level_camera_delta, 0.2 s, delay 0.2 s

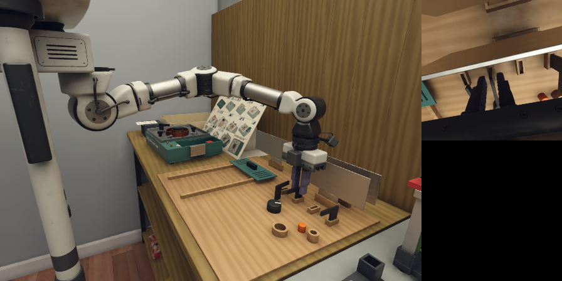R 252 314 580, 0 100 -1, 43 -1 -90, 19. Base. Camera 1217, 0 29 96, 100 -1 0

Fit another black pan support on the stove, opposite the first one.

R500506500500500500481 B500500500
